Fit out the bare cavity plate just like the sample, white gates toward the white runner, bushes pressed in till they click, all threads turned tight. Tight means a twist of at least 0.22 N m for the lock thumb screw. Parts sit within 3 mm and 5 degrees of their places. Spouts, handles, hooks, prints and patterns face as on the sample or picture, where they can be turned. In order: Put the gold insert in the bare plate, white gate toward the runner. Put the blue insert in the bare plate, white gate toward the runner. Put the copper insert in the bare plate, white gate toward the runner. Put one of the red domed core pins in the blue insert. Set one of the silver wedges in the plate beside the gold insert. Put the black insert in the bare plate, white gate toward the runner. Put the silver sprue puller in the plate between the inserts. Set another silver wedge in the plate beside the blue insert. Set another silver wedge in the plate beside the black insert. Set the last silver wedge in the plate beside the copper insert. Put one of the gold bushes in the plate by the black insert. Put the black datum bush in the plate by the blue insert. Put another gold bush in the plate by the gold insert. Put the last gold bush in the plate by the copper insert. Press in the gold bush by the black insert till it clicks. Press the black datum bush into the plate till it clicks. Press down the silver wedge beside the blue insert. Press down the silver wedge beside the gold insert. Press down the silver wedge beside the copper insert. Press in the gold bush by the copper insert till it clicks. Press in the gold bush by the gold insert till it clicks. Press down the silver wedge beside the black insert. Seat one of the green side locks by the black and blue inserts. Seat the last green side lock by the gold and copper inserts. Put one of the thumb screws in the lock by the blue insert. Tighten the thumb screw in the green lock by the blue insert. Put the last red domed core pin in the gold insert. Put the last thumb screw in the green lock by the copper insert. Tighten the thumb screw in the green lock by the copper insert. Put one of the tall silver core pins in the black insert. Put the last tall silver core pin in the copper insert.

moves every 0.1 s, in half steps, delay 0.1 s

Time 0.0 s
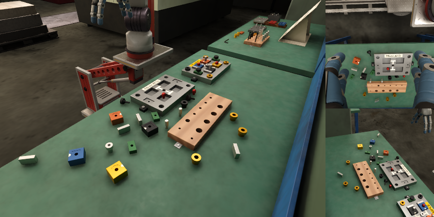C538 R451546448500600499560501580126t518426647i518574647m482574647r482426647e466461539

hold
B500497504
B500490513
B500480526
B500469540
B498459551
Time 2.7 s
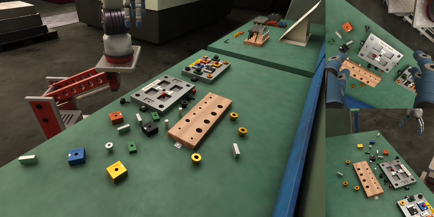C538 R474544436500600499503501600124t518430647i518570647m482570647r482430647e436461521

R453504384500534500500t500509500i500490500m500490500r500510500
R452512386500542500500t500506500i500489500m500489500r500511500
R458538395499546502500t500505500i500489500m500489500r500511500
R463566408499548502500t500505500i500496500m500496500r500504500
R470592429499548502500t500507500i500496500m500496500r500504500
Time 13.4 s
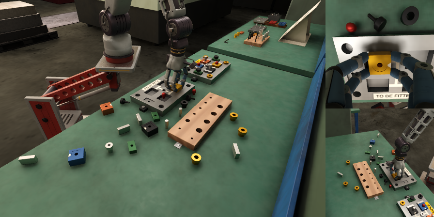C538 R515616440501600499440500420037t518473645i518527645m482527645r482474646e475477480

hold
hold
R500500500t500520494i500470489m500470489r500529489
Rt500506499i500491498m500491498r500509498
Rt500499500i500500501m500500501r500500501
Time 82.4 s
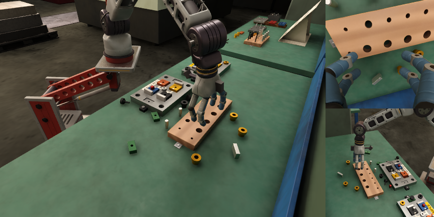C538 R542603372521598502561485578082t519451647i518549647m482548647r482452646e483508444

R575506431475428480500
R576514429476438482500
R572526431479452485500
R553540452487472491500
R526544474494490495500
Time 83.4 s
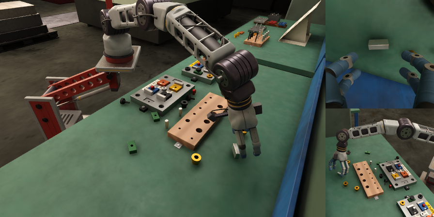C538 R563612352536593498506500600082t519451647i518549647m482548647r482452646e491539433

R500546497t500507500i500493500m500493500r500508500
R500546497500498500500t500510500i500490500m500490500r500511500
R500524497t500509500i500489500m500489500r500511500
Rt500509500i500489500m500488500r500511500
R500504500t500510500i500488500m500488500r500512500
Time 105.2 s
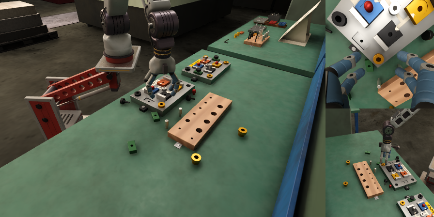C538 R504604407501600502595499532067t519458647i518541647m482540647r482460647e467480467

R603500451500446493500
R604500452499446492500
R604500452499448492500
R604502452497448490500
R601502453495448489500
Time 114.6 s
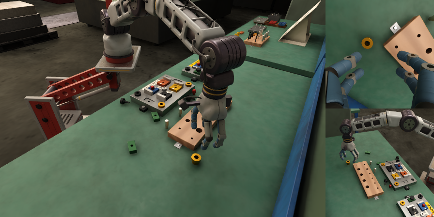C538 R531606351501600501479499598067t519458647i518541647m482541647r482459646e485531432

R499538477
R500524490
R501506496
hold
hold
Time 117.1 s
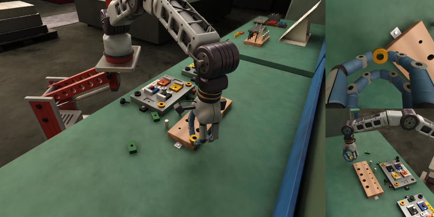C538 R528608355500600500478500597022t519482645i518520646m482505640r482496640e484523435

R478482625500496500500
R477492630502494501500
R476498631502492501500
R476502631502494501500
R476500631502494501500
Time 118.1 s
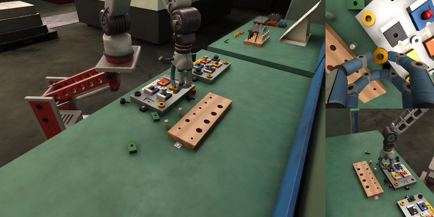C538 R517604422500600499467501594022t519482645i518520646m482505640r482496640e472477476

R477498630502494501500
R477500630502494501500
R478506625
R480514619502498501500
R485528588502498501500
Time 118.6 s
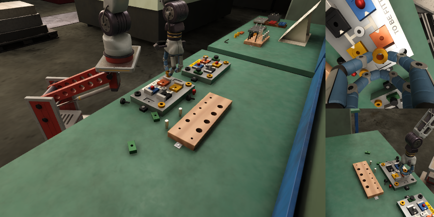C538 R511605460501600499462501592022t519482645i518520646m482505640r482496640e465467498

R492540549
R497532518
R498512506
hold
hold
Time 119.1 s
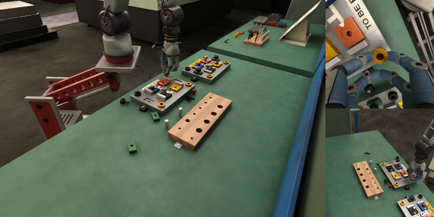C538 R509612470500600500461500592022t519482645i518520646m482505640r482496640e468468498

hold
R501502498502500501500t499536478i500448459
R504508498503500502500
R506510499503500502500
R506508499
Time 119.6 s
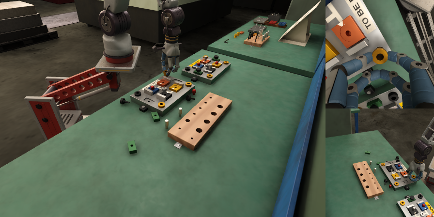C538 R510613470499600502461498592022t517482645i518520646m482505640r482496640e470469496

R503504500502502501500
R502504501
R500506500
R500508500
R500510500
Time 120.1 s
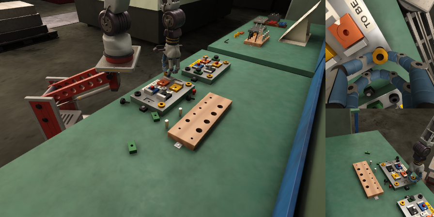C538 R510614470498600503462497592022t517482645i518520646m482505640r482496640e471470495

R501514498
R503518500
R502498501
Rt501536477i500448461
hold
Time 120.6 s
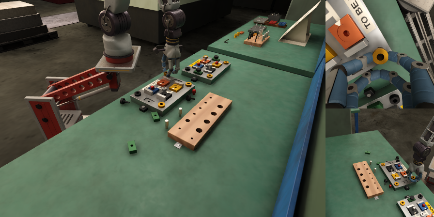C538 R510614470498600502462497592022t517483645i518521646m482505640r482496640e472470495

hold
hold
hold
R501498498
R501496498
R502494501498500499500
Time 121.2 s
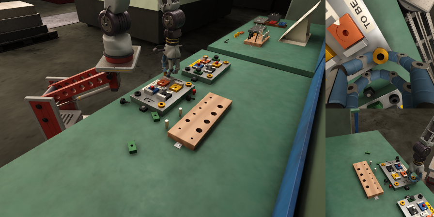C538 R510615470499600502462497592022t519483645i518521646m482505640r482496640e472470495

R502496501496498499500
R502498501494498501500
hold
R500502500
R498508499
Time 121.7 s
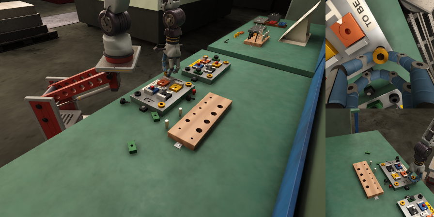C538 R510614470499600500461500592022t519483645i518521646m482505640r482496640e471470497

R498510499
R500512500
R500516500
R500500500
hold
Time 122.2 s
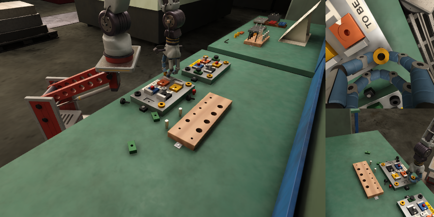C538 R510615470498600499461500592022t519484644i518522646m482505640r482496640e472470496

hold
hold
hold
hold
hold
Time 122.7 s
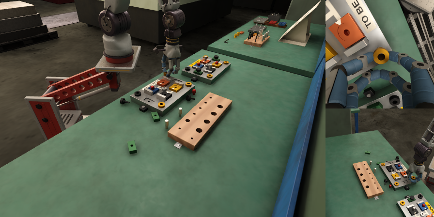C538 R510615470498600500461500592022t519484644i518522646m482505640r482496640e472470496

hold
R500500500
R500504500
R500508500
R500512500
R500512500
R500512500
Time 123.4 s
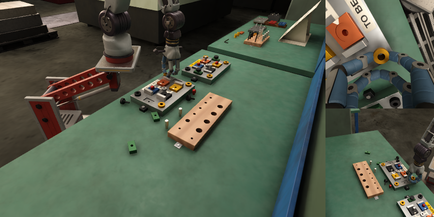C538 R510617470499600500461500592022t519484644i518522646m482505640r482496640e474471495

R500508500
R500504500498500499500
hold
hold
R500500500500500500500
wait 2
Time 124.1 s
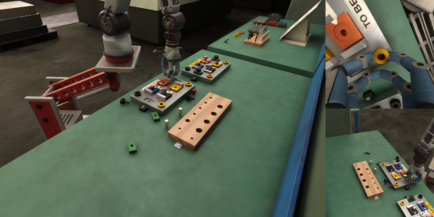C538 R510617470498600499461500592022t519484644i518522646m482505640r482496640e474471495

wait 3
Rm500467473r500533474
R500500500m500468473r500532474
Rt500529484i500454472m500473480r500526480
R500502500t500512495i500480493m500491494r500509494
R500506500500502500500t500500499i500500501m500503500r500497500
Rt500500499m500504500r500496500
Rt500501499i500501500m500504500r500496500
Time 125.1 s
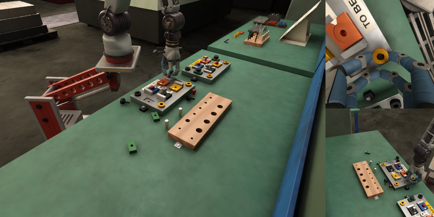C538 R510618470498600500462500592025t519481645i518522646m482507640r482493640e474471495

R500500500t500501499i500502500
R500492500498498499500t500500499i500504501m500503501r500497501
R500476500t500495501i500506501m500508503r500492503
R500464500t499493502m500514505r500487505
R500474500i500502500m500514505r500487505
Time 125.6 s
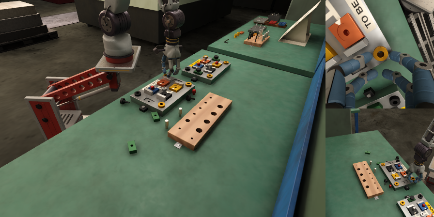C538 R510613470499600499461501592036t519476645i518528647m482516643r482484643e470469497

R500490500t500498501i500499500r500490503
Ri500498500m500505502r500494502
Rm500503501
R500498500m500501501r500499501
R499480492500504500500t500503500i500496500m500496500r500503500
R497458478500510500500t500507500i500493500m500492500r500508500
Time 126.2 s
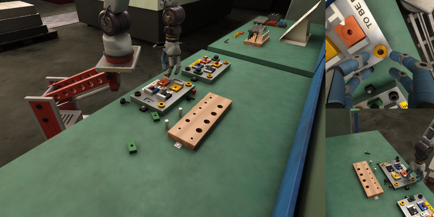C538 R510611470499600499461500592036t519474646i518527647m482526647r482474646e468468499

R493454448498532499500t500510500i500490500m500489500r500511500
R489462420497558498500t500510500i500489500m500490500r500511500
R487476406495576496500t500508498i500487496m500487496r500512496
R486488403494586495500t500499501i500499500m500499500r500501500
R486498403494588495500t500500501i500500501m500499501r500500501
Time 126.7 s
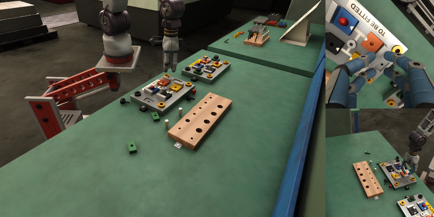C538 R507602454500600497499503600011t519487646i518513646m482513646r482487646e462467497

R486500403495588494500t500508497i500488496m500489496r500511496
R486500403495588494500t500524488i500467481m500468481r500532482
R486500403494588495500t500499500i500501500m500500501r500499500
R486502403492590494500t500494503i500509504m500508503r500493503
R486506403493588492500m500508503r500492503
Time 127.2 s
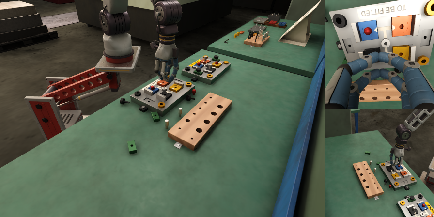C538 R504601428501600492573504568000t519493644i518504643m482505643r482494643e463471485

R486516403493580492500r500496502
R486530408495570494500m500502501
R490542433496546495500
R494546464497520498500
R499532487
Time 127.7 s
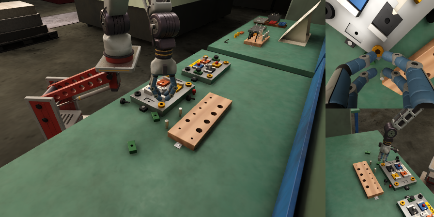C538 R500607404501599487600500507009t519487646i518513646m482513647r482487646e466478469

hold
hold
R502500501500500500500
R500502500
R496512499
R493522500
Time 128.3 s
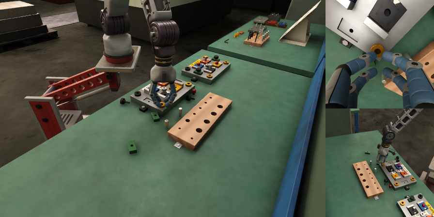C538 R500612402501599486600500505009t519487646i518513646m482513647r482487646e467480466

R496528499
R498528499
R498538499t499502500i500497500m500495499r500504499
R498544499t499507498i500489496m500487495r500512495
R498546499t500514494i500479491m500478489r500521489
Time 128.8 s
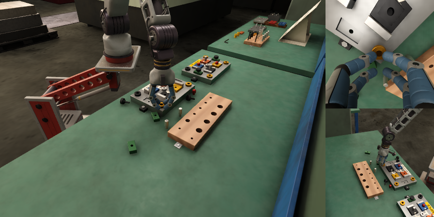C538 R499614402501599488600500505010t519488645i518513645m482511646r482489646e468482464

R500542500t500522490i500468484m500472483r500528483
R506516499494502498500t500520491i500474484m500472481r500528482
R509490501t499521491i500474483m500470479r500530480
R501472506495504496500t499520491i500475484m500471480r500529481
R486456512497508498500t500494504i500509504m500508503r500492503
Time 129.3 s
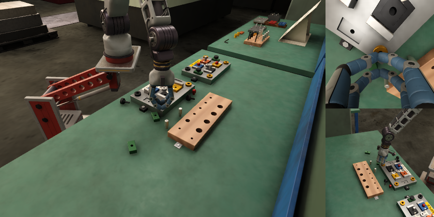C538 R499615402500599488600501505000t519494643i518503642m482505643r482495643e468482465

R461458526498526499500i500509504r500492504
R438468544500546500500r500493503
R424482553500556500500
R420494558499560502500
R422506557499560502500
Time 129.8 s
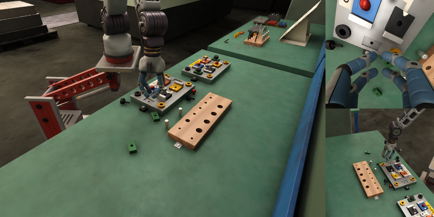C538 R487606411497599487597500476008t519488646i518512646m482512646r482488646e459474475

R427514553500554500500
R447526538502538501500
R471532523500518503500
R487524511
R495508504500502500500
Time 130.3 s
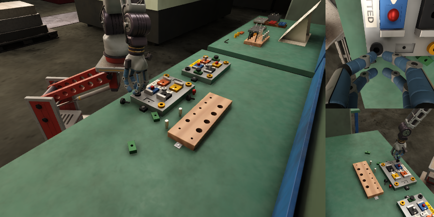C538 R471611422492599489580500440009t519488646i518512647m482512646r482488646e454471479

hold
hold
R502508501
R502518501
R502524501
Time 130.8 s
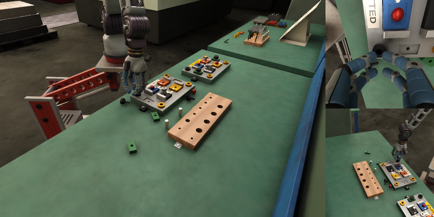C538 R470612423492599489579500439009t519488646i518512647m482512646r482488646e455471478

R500526500
R498534499
R498538499t500502500i500497500m500496499r500504499
R500540500t500508498i500488496m500487495r500513495
R499534502t500516494i500477490m500476488r500524488
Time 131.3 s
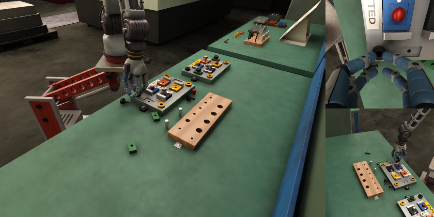C538 R470614423493599490580500439009t519487645i518512645m482512646r482488646e455472475

R500512500495500504500t500525488i500467481m500469479r500531479
R501488498t501525488i500467480m500470479r500530479
R498466506t500492505i500507505m500507503r500492503
R510458503495500504500r500492503
R536468509494500505500t500494503m500507503
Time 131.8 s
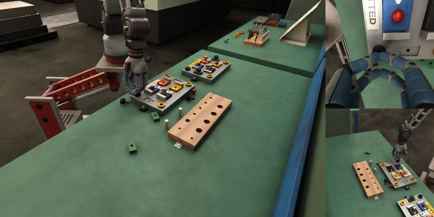C538 R471611423492599489580500440000t518492645i518506644m482507644r482493645e454470480

R557482514491500506500
R552496513492500504500
R535506510495500504500
R518508506
hold
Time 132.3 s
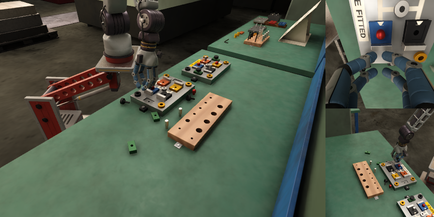C538 R482608426487598483580500440008t518488647i518512647m482512647r482488646e460470483

hold
R500512500
R500524500
R501534498
R500536500
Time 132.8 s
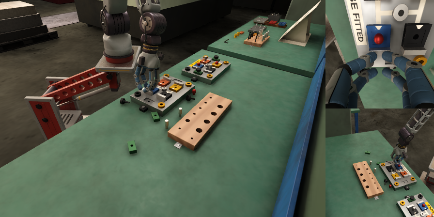C538 R482611426487598483580500440007t518488646i518511646m482512647r482488646e462472480

R498542499i500502501
R498540499
R498540499t500501500i500497500m500495498r500504498
R498534499t501507498i500488496m500485493r500514494
R500512497t501516494i500477489m500474486r500526487
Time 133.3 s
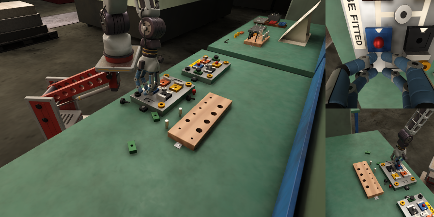C538 R482614426489598485580500440003t517490643i518509643m482510646r482490645e462473478

R500486497t501522489i500469480m500467477r500533477
R504466501t500520490i500471481m500469479r500531479
R517456507t500493504i500508504m500508503r500493503
R545460520496500502500t500493504
R574468534496500502500
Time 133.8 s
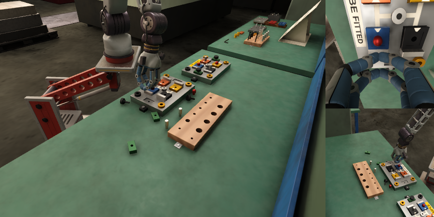C538 R485608427487598483580500440000t518492645i518506644m482507644r482493644e461470485

R594482544495500504500i500505502
R600492546495500504500r500498501
R599502545495500504500
R588506542496500502500
R565516530499500502500
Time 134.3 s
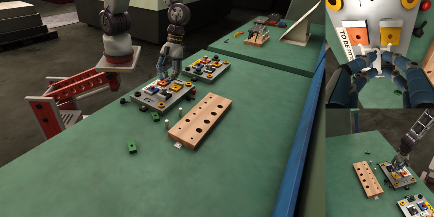C538 R507604438484596479580500440009t518488647i518512646m482512646r482488646e471471490

R537522517
R515518506
R503506502
hold
hold
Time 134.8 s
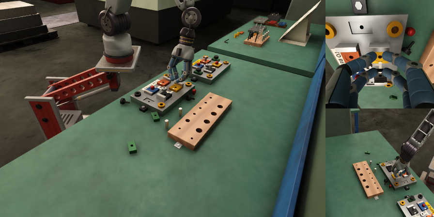C538 R517608443483596478580500440009t518487647i518512647m482512646r482487647e478474490

R500512500
R500524500
R500534497
R496536495
R493542492
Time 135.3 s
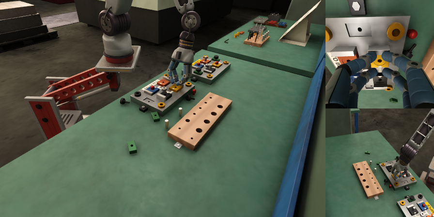C538 R517612442484596479580500440008t518487646i518511646m482512646r482487647e481476489

R493540492
R493542492t500501500i500497500m500496499r500506498
R492536494t500508498i500488496m500486494r500515493
R496514499t500517494i500476489m500475487r500526486
R499488502t500522489i500469481m500467478r500532478
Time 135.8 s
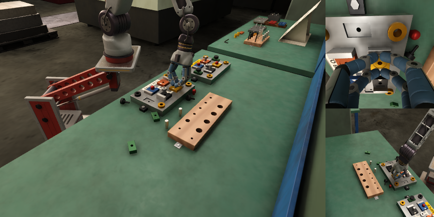C538 R516614442485597481580500440000t518493642i518505642m482506644r482495644e481477487

R495466506493500502500t500518491i500474484m500472482r500528482
R484454515t500493503i500508504m500507503r500492503
R458466537
R436482554t501494503
R441500551r500496502
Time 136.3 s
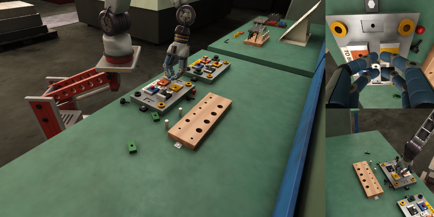C538 R508606449484596478580499440007t518488646i518511646m482511646r482489646e472470495

R462514532
R482514514
R494504505
hold
R500500500
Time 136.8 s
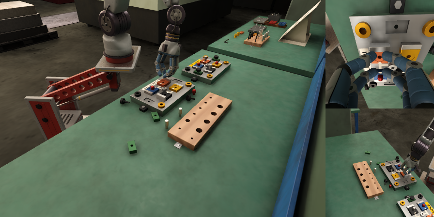C538 R503608454484596478580499440009t519487647i518512646m482512646r482488647e470469497

R501502498
R501512498
R500522500
R498532499
R496536495
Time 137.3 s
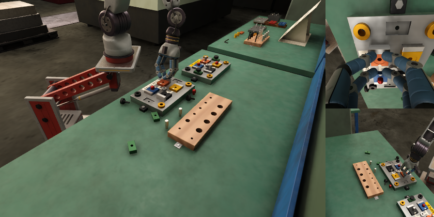C538 R503611454484596478580499440008t519487646i518511645m482512646r482488647e472470495

R494542491i500502502
R494540491t500500501
R494540491t500501501i500498500m500495498r500506498
R495536494t500508498i500488496m500485493r500516493
R500514497t500515494i500477489m500474486r500526485
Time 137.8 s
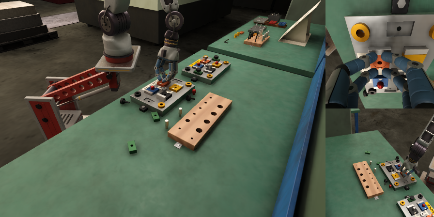C538 R502614453485597481580500440004t518489643i518509643m482510645r482491646e473471493

R504486501t500519490i500472483m500470480r500530479
R505468504496508502500t500516493i500476486m500473484r500527483
R500460510498518499500t500494504i500509504m500507503r500492503
R497468528500540493500
R493478547504564488500i500508504m500507503
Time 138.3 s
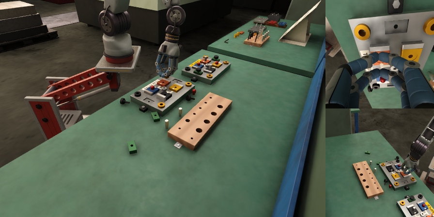C538 R503608455483597481573499432000t518492645i518506644m482507644r482493645e470469496

R494494555509574487500i500504502
R494506552510572490500
R496520536508552493500
R497528520504528495500
R500520507501512498500
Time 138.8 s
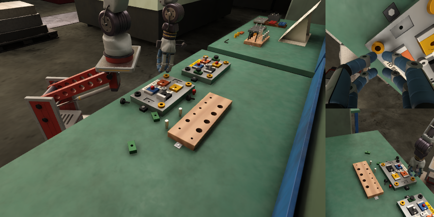C538 R501609467486599496525500403008t518488646i518512646m482512647r482488646e467468499

R500506503
hold
hold
R500510500
R500520500
R498528499
